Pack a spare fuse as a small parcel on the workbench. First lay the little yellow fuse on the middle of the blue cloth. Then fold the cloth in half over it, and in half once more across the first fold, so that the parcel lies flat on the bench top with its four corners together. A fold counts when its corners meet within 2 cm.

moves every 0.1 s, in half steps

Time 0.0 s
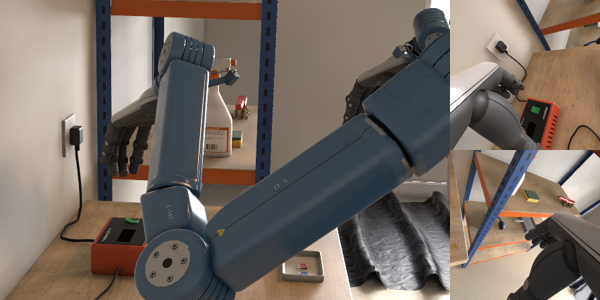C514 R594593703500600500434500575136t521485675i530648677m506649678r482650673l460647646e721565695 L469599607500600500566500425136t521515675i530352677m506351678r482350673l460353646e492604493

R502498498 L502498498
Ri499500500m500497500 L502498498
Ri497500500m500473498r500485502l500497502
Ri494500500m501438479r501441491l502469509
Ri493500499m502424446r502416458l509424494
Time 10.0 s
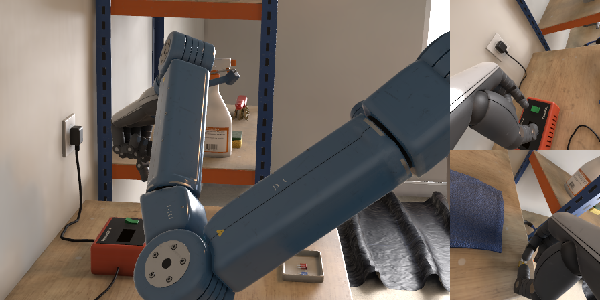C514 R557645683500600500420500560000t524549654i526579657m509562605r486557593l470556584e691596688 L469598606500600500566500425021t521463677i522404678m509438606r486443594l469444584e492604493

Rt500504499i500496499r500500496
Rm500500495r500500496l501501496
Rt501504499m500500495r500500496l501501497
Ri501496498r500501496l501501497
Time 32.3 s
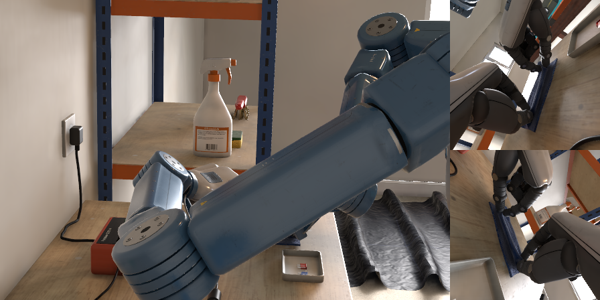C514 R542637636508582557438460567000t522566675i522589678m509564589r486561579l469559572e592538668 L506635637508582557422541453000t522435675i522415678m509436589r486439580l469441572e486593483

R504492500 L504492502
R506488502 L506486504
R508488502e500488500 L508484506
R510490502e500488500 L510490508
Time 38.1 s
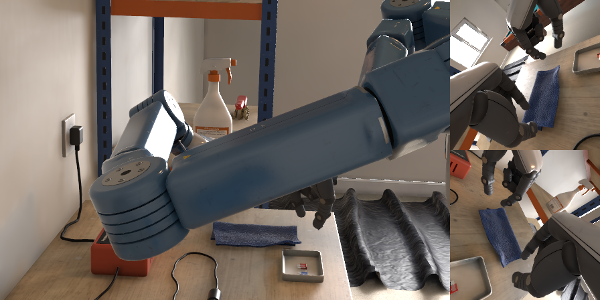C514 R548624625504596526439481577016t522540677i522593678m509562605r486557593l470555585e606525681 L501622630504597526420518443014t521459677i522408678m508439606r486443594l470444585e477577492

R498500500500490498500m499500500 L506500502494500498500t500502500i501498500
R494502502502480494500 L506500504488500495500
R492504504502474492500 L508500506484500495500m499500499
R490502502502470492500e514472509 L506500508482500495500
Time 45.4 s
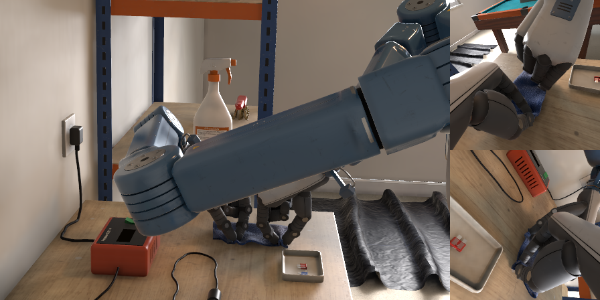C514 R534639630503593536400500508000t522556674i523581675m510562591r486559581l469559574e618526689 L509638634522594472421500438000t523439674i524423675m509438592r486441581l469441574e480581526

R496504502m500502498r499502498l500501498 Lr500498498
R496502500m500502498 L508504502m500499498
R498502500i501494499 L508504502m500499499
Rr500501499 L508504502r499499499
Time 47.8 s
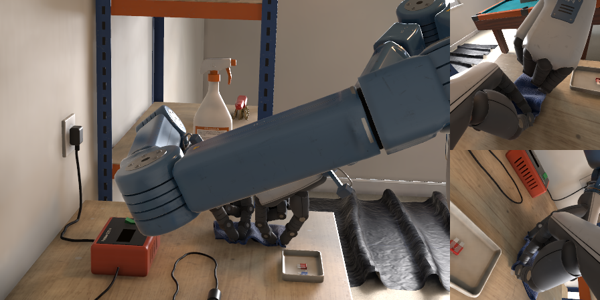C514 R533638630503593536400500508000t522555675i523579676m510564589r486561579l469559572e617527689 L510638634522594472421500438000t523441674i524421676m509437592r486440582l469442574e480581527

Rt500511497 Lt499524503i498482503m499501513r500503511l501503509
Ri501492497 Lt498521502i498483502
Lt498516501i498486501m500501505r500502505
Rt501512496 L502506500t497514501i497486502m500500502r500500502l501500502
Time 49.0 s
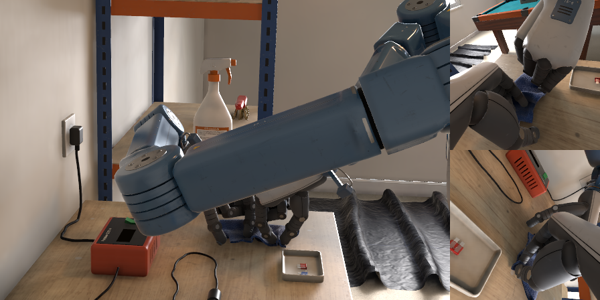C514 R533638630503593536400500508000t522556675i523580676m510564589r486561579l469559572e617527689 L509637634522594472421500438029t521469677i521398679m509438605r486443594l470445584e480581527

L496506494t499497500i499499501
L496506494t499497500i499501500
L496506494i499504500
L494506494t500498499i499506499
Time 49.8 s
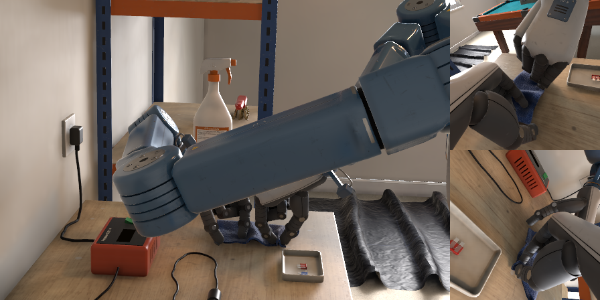C514 R533638630503593536400500508000t522556675i523580676m510564589r486561579l469559572e617527689 L507637632522594473421501438021t521463676i521401679m509439605r486443594l470445584e479581525

L496490494
L498478496
L500466498i500501499
L502466500i500499500
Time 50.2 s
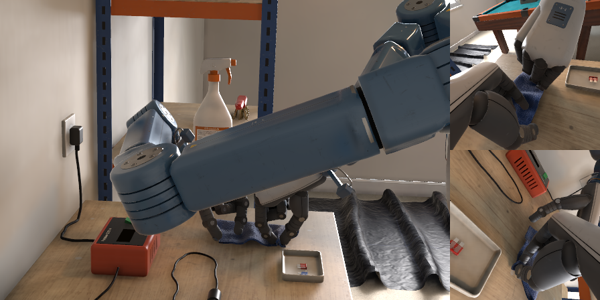C514 R532638630503593536400500508000t522556675i523580676m510564589r486561579l469559572e617527689 L506634631522594472421500438019t522463676i521406678m509439605r486443594l470445584e478579524

L502474500i500498500
L502486500
hold
L504498500i500499500
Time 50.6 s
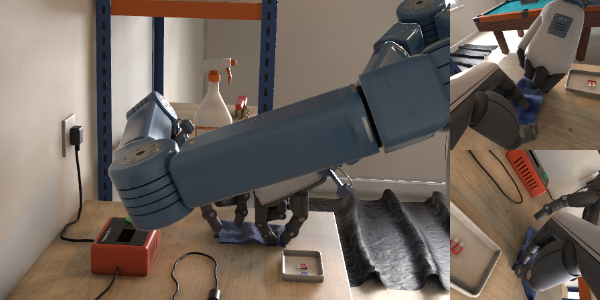C514 R533638630503593536400500508000t522556675i523580676m510564589r486561579l469559572e617527689 L506630631522594472421500438020t522463676i522405678m509438605r486443594l470445584e478578524

hold
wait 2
L504498500502496502500
L504498502506492504500
L506498502510486508500
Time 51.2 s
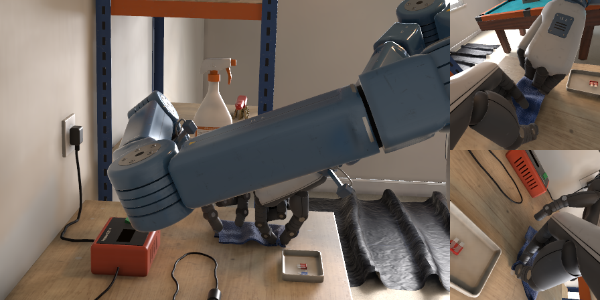C514 R533638630503593536400500508000t522556675i523580676m510564589r486561579l469559572e617527689 L506630632521594474423500436020t522463676i522404678m509438605r486443594l470445584e478578522

L510500504514480511500
L510500504515478515500
L512498505517476515500e494496448
L512498507519474515500
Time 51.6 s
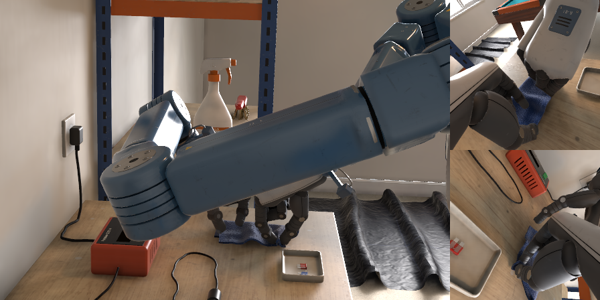C514 R533638630503593536400500508000t522556675i523580676m510564589r486561579l469559572e617527689 L508630633515598487434500425020t522463676i522404678m509438605r486443594l470445584e476578512

L512500507519474515500
L512502505519476513500
L512504505517478513500
L510508502514484509500
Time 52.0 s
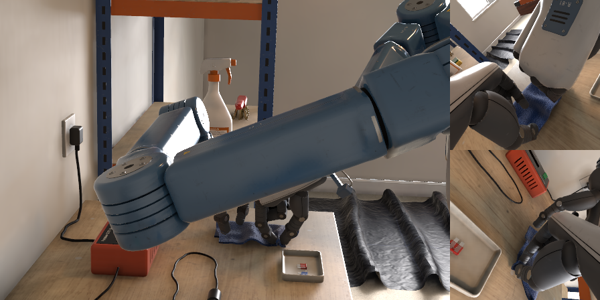C514 R533638630503593536400500508000t522556675i523580676m510564589r486561579l469559572e617527689 L509631635506600502448505415020t522463676i522404678m509438605r486443594l470445584e476578502

L508512502508490506500
L504514500
L504508500
L502502502502500500500
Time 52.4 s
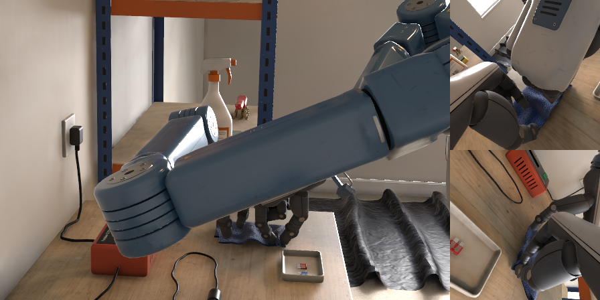C514 R533638630503593536400500508000t522556675i523580676m510564589r486561579l469559572e617527689 L509634636503600505452506413020t522463676i522404678m509438605r486443594l470445584e477579499

hold
hold
hold
L502502500
L502510504
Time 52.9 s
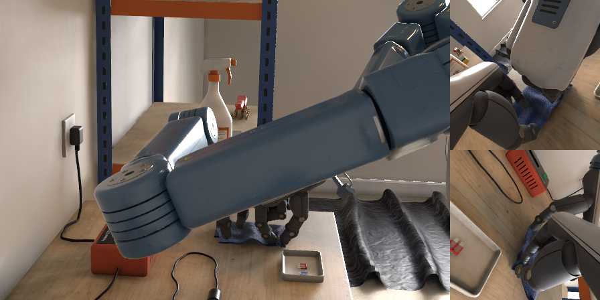C514 R533638630503593536400500508000t522556675i523580676m510564589r486561579l469559572e617527689 L509634636504600506452507413020t522463676i522404678m509438605r486443594l470445584e477580499

L500514506
L500512504
L500508502
L502508500
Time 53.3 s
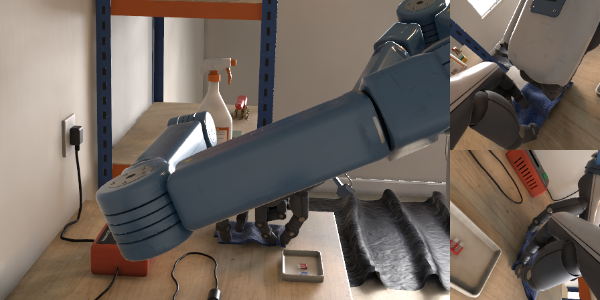C514 R533638630503593536400500508000t522556675i523580676m510564589r486561579l469559572e617527689 L509636637504600506452507413020t522463676i522405678m509438605r486443594l470445584e477581500

hold
Lt499500501
Lt499500500
Lt500493499i501507499m500500498r500500498l500499498
L502506500t500487497i501513497m500500495r500500496l501500496
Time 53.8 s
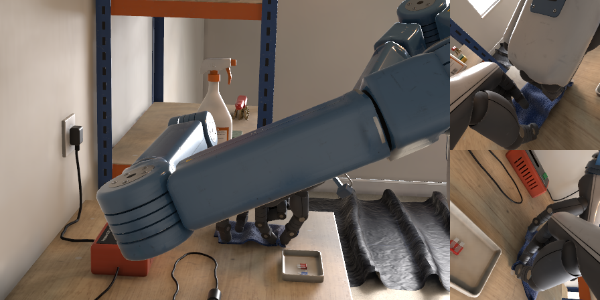C514 R533638630503593536400500508000t522556675i523580676m510564589r486561579l469559572e617527689 L509637637503600506452506412019t522462676i522406678m509438605r486443593l470445584e477581500

Lr500500496l501499496
Lt500494499i500505499m500500495r500500496l501499496
Lt500501501i500499501m500500496r500500496l501499496
Lt500504502i499497502m500500496r500499496
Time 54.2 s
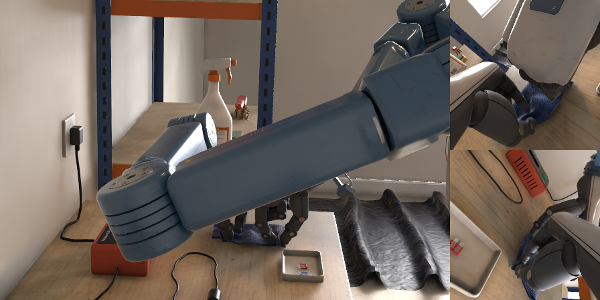C514 R533638630503593536400500508000t522556675i523580676m510564589r486561579l469559572e617527689 L509637637503600506452507413003t522451674i523415676m509438598r486443588l470443579e478581500

L502502498i499496502m500500496r500499496l500499497
L502504498m500499498r500498498l500499499
L502506498i500498501m500499501r500499500l500500501
Lm500500503r500500502l500501503
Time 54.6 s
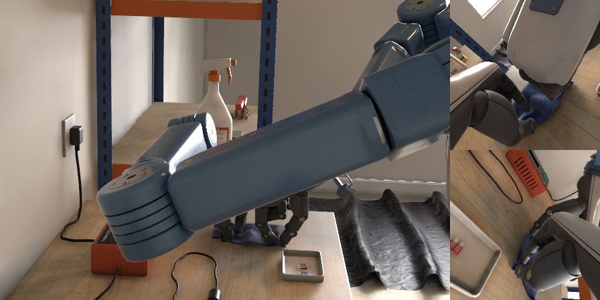C514 R533638630503593536400500508000t522556675i523580676m510564589r486561579l469559572e617527689 L509637637503600506452507413005t522452675i522414677m509438595r486441585l470442577e478581500

Lm500501504r500500503
L502508498i499498500m500500504r500500503l501501503
Lr500500503
L502506498m500500502l501500502
Lm500500502
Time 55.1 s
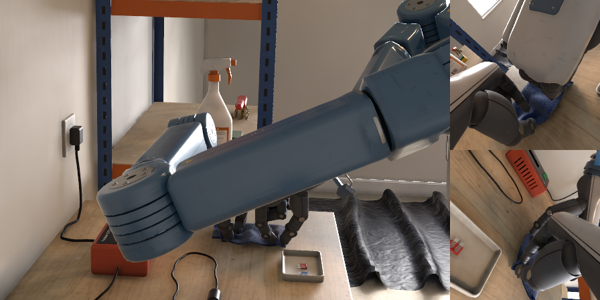C514 R533638630503593536400500508000t522556675i523580676m510564589r486561579l469559572e617527689 L509637637503600506452507413005t522452675i522413677m509438600r486442589l470444580e478581500

Lr499501501l500500501
hold
Lm499500501r500500501
Lt500504501r500500501l501500501
Lt500500501i500502500
L504506500t500495499i501507499m500500498r500500498l500500498
Lt501490497i502512497m500500495r500500496l500500496
L504506502t501489497l501499496
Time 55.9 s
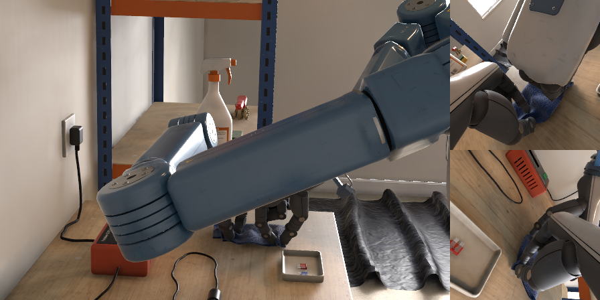C514 R533638630503593536400500508000t522556675i523580676m510564589r486561579l469559572e617527689 L509637638503600506452507413000t522448674i523418676m509438600r486443589l469444580e478581500

Li501508497m500500496r500499496l501499497
L504502500i500506498m500500496r500499496l501499497
L504504502m500500496r500499496l500499497
Lt500494499m500500496r500499496l500499497
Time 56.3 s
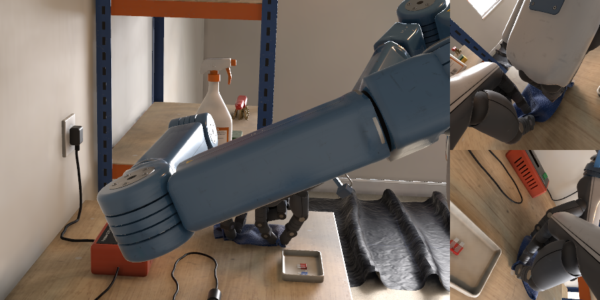C514 R533638630503593536400500508000t522556675i523580676m510564589r486561579l469559572e617527689 L510637638504600506452507413000t522446674i523422675m509438594r486442584l470442576e478581501

L504504502i501506499m500500496r500499496l500499497
Lt500493498m500499497r499499497
Li501507498m500499497r499498498l500499498
Lt500491498i501507498m500498498
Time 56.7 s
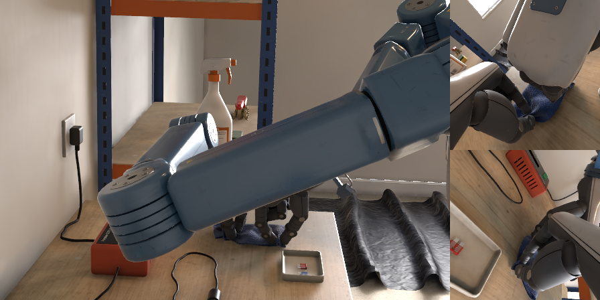C514 R533638630503593536400500508000t522556675i523580676m510564589r486561579l469559572e617527689 L510637638503600506452507413000t522446675i523422676m509436589r486440580l469441572e478581501

Lr500498499
Li501507498
Lt500490497i501509497
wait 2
R504500502 L502502502
R504496504 L504500504
R504488506 L504494506
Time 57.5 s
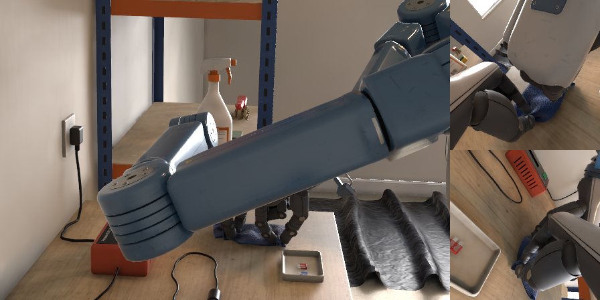C514 R533638631503593536400500508000t522556675i523580676m510564589r486561579l469559572e618526689 L510637639504600506452507413000t522445675i523422676m509436589r486439579l469441572e478581502

R504480508 L506488508
R505474512 L505482514
R507472514 L505478518
R509472516e518474509 L505478524
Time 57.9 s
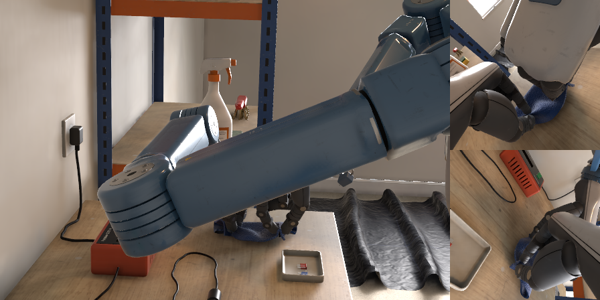C514 R533633633503593536400500508000t522556675i523580676m510564589r486561579l469559572e621523691 L510634642504600506452507413000t522445675i523422676m509436589r486439579l469441572e477581505

R511476520 L505482528
R509482522 L505488528
R507488520 L505492526
R505492516 L503494520
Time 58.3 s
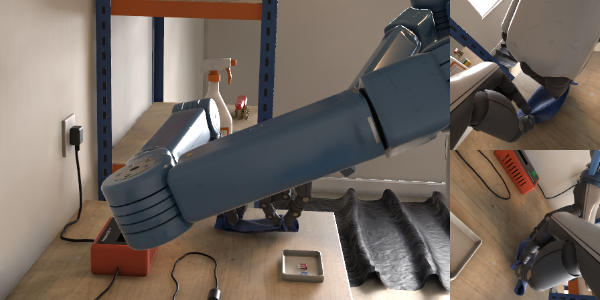C514 R535630638503593536400500508000t522556675i523580676m510564589r486561579l469559572e625519693 L511631648504600506452507413000t522445675i523422676m509436589r486439579l469441572e478581511

R505496512 L503496514
hold
hold
hold
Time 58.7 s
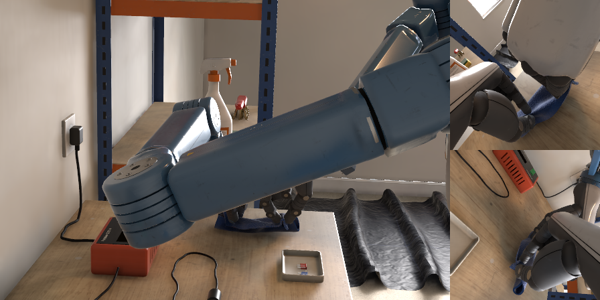C514 R535630639503593536400500508000t522556675i523580676m510564589r486561579l469559572e626519693 L511631649504600506452507413000t522445675i523422676m509436589r486439579l469441572e478581512

R500502496t502523491i504479492m499499502r500499501l501499501 L502498494t502478492i504521492m500501502r500500501l501501501
R498504490t504538482i507464483r500499502l501499502 L503500488t504463483i507535482l501501502
R497510482t505544477i508459477r500500501l501500501 L501504478t505457478i508541477l501500501
R497514476t505544477i508459477m500500499r499501499 L499508470498500502500t505456477i508542476m500500499r499500499
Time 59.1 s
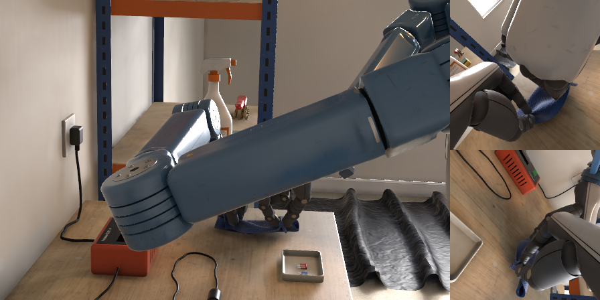C514 R534632636503593536400500508000t523557675i524579676m509563590r486561581l469559573e624520692 L510632646503600506452507412000t523444675i524422676m509437591r486439581l469441573e478581510

R497520472t505545477i508458477l500501499 L501510468494500504500l500499499
R497522472e473522485 L503512470490500504500t505456477m500499499
R497522478t505545476e477520487 L503512476490500506500i508543476
R499518484t505544477e482516491 L503512480490500506500t505457478i508542477
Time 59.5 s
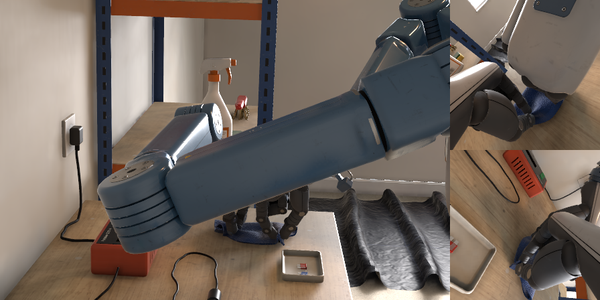C514 R533636631503593536400500508000t523558675i523580677m509564589r485561580l469560573e619525690 L510635640500600500452500412000t523444675i524422677m509436589r485439580l469440572e477580507

R500512490t503530485i505470485m500500503r500499502l501499502 L503506488492500504500t503470486i505530485m500500503r500501502l501501502
R504508494t500502497i501495497m500500506r501495505l501498504 L502506492t500497497i500503497m500501505r501503509l501502504
Rt499482501i498514501m500497511r500497512l501497510 L502504494t498517501i497484501m500502513r500502507l501503510
R506500498t498479502i497518502m500499512r500498510l501497508 Lt498520502i497480502m500501508r500502510
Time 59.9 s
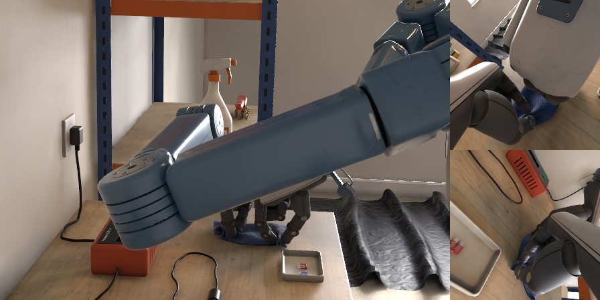C514 R533638630503593536400500508003t522549675i523586677m509561598r486557589l469556580e617526689 L509636638499600497452497412003t522452675i523416676m509438599r486442587l469444580e477579506

R508498500t498478502i496519502r500500507 L500498496t499520503i497479503r500501507
R508498500t499491501i497513501m500500503r500500503l500500503 L500498494t500508501i498485501m499500503r500501504l500500503
R508498500t500499500m500500502r500500502l501500502 L500500494t500501500i498489501m499500503r500500502l501500502
R508498500 L500500496t500498500m500500503l501501501
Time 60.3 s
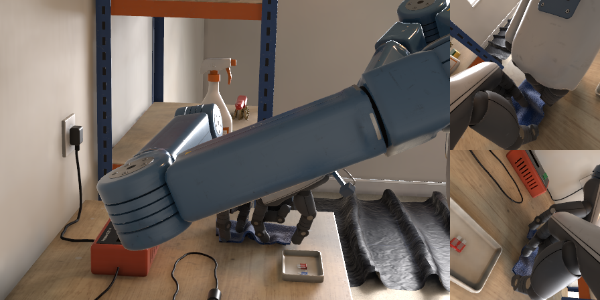C514 R534638630503593536400500508025t521535677i520602678m509562604r486557593l469556584e618526689 L509636637499600497452497412025t521465677i521400678m509438603r486443593l469444584e477579505

R508496500t500506500i500499500 L500500496i499496501m500500502l501501501
R508496500t501515497i502485497m500500498r500501498l500500498 L500500494i499498500m500501502
R510498498t502528492i504471492m500499495r500500496l500500496 L498500494i499500500
R510498498t504534488i506465488r500500496l501500496 L498500494i500502500
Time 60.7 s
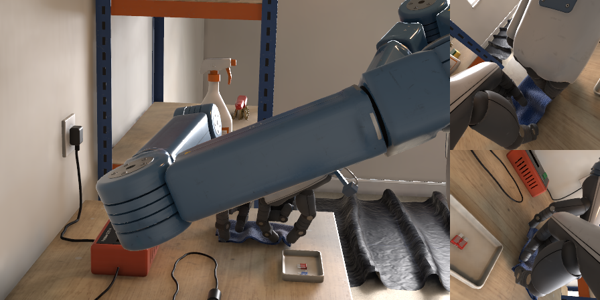C514 R535638630503593536400500508002t522551674i522587675m509561603r486557592l470556582e619526690 L509636636499600497452497412025t521463677i520397678m509438605r486443594l470445585e477579504

R508496498t502519494i503481494m500500495r500500496l501501496 L498498494i500504500
R508494500t500505499i501494499m500500495r500500496l501501496 L498496492i501505500
R510488500t499499501i499500501r500501496 L500490494i501506500
R510478500t499497502i499502502m500500496r500501496l500501497 L502482496i501506500
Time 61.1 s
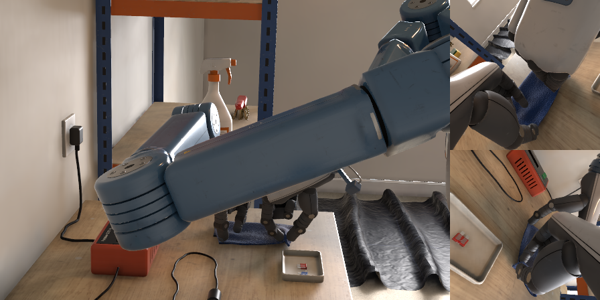C514 R537636630503593536400500508000t522557673i523582675m510561596r486557586l470557577e619526690 L508635635499600497452497412022t521463677i521402679m509439605r486443594l470445585e477578503

R510466498t499496502i499503502m500500496r500501496l500501497e508474502 L502470498498502502500i500505500
R512460497t499496502i499503502m500500496r500501496l500501497e510470502 L502462500500506500500i500502500
R514462499498500500500m499501497l500501498e516472507 L504464500500512500500
R516470499496500500500t500498501i500502501m499502500r499502500l500501500 L504472498500520500500
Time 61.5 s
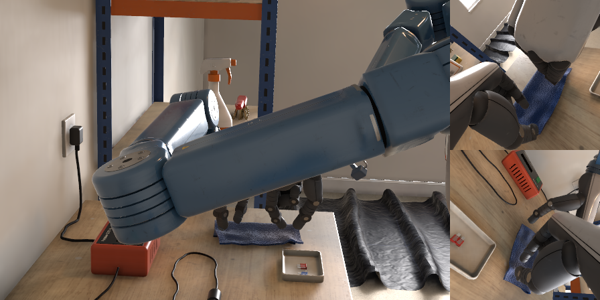C514 R539629629502594535400500508000t521552675i522585677m509562592r486558582l469558574e622520691 L508628634498600497447497416020t521463677i522404679m509439605r486443594l470445585e475576504

R516480499494500500500t500489502i499506501m499500514r500499512l501497511 L504482498500528500500
R518490499492500500500t500486502i499509501l501497511 L504492498500534498500
R516492501492500500500t500487501i499509500 L504494498500536498500
R516492499492500500500 L504494496500536498500
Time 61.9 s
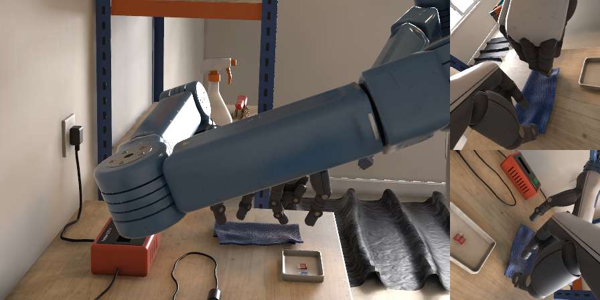C514 R542627629502595530400500508018t521538677i522595678m509562606r486557594l470555585e627519694 L508626634498600499427498432020t521463677i522404679m509439605r486443594l470445585e475575508

R516492497492500500500i500502500 L506494496500536500500
R518490499494500500500 L506494496500538500500
R518492499494500500500 L504492496500538500500e500498542
R518492499492500500500 L504492498498536498500e500496542
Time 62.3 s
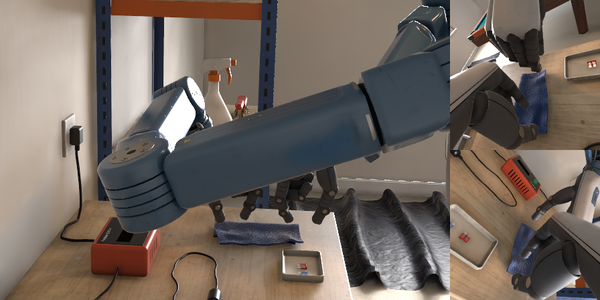C514 R544625628502597526400501507020t521537677i522596678m509562606r486557594l470555585e632519696 L509626633499600500412499452020t521463677i522404679m509439605r486443594l470445585e476575514

R516492499492500500500 L504492498498536498500e502496544
R516490499492500500500 L504494498500536500500
R516492499492500500500 L504494498500534500500
R516492499494500500500 L504494496498532500500
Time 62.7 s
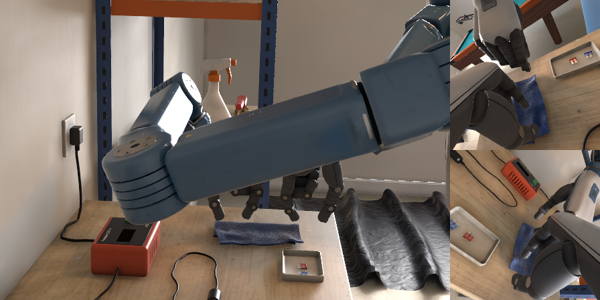C514 R548624628503598519400501507021t521537677i522596678m509562606r486557594l470555585e637519698 L509624633500600501402500479020t521463677i522404679m509439605r486443594l470445585e476575521

R512494499494500500500 L504496496498524500500
R508496498 L504496498498516500500
hold
hold
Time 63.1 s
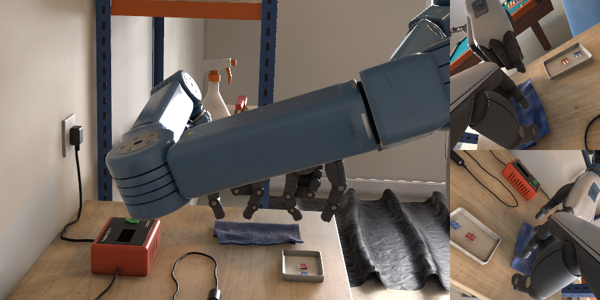C514 R549624627503598517400501507021t521537677i522596678m509562606r486557594l470555585e639519699 L509624632500600501401500489020t521463677i522404679m509439605r486443594l470445585e477574525

hold
R498500502498498500500 L498498500500496502500t500499500
R494502506496498502500e508498502 L492500502500490502500
R486506509492498502500e512502505 L482502505500480500500
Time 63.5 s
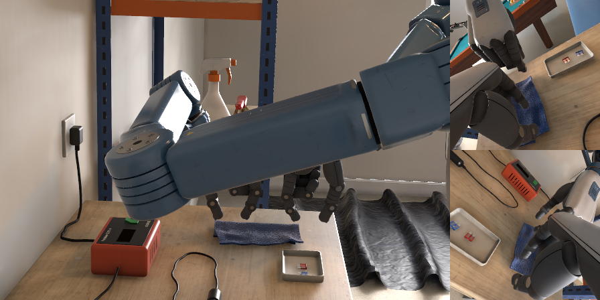C514 R548624628502599515400501506021t521537677i522596678m509562606r486557594l470555585e640518699 L508624633499600500401499484020t521463677i522404679m509439605r486443594l470445585e476574524

R478510511488496501500e516514507 L474506509500474500500
R471512515484496499500 L468506509500470500500
R469514517484496501500 L468508509500466500500
R471516515486496501500 L470506509502468502500
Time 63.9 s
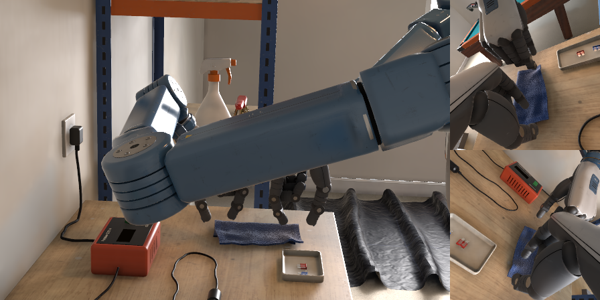C514 R541628631502600505400502503021t521537677i522596678m509562606r486557594l470555585e643521701 L500626635500600499408500462020t521463677i522404679m509439605r486443594l470445585e476575520

R478520511488496501500 L476506507502474502500
R486524507492498502500 L484502505502482502500
R494526504496500502500 L492500502500490500500
R500522500498500502500
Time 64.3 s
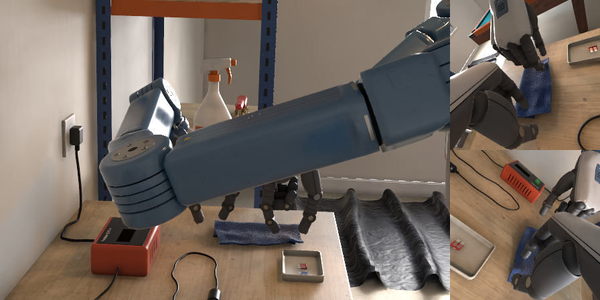C514 R538632632503600501400503501021t521537677i522596678m509562606r486557594l470555585e643525701 L497627636500600499412499452020t521463677i522404679m509439605r486443594l470445585e476575517

R502514500
R504506500
R504502500 L502498500
hold
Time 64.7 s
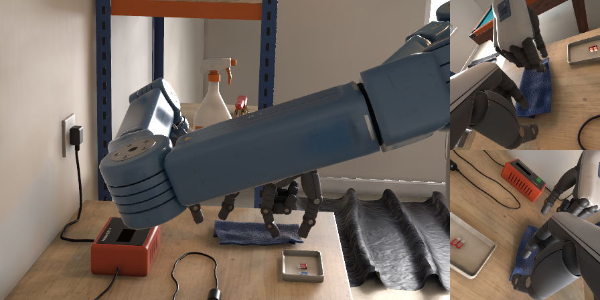C514 R538635632502600500400502501021t521537677i522596678m509562606r486557594l470555585e644528701 L497627636500600499412500452020t521463677i522404679m509439605r486443594l470445585e476575517

hold
hold
R502504498500500502500
R500512498500500504500
R500516500500500504500
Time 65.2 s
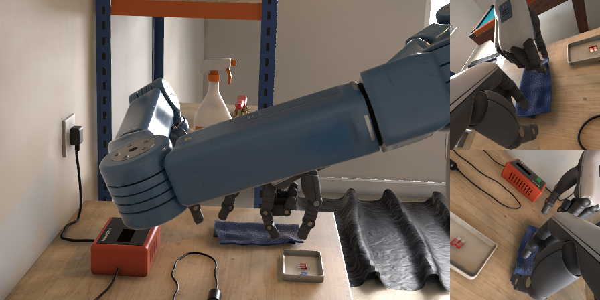C514 R538636632501600500400501501021t521537677i522596678m509562606r486557594l470555585e644530702 L497627636500600499412500452020t521463677i522404679m509439605r486443594l470445585e476575517

R502512500
R504508498
R502506498500500502500
Ri499499500
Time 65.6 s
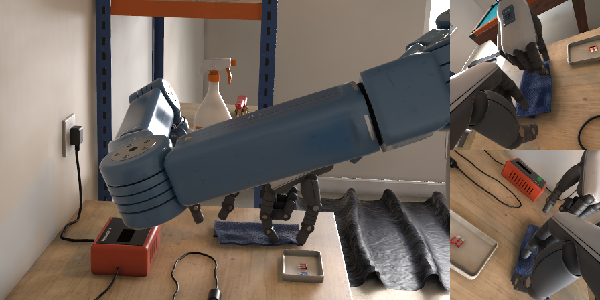C514 R537638632499600500400499501020t521537677i522596678m509562606r486557594l470555585e644532702 L497627636500600499412500452020t521463677i522404679m509439605r486443594l470445585e476575517

R504502500t500501500
hold
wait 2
R502502500t501504500i500497500
R500502500t500505500i500495500
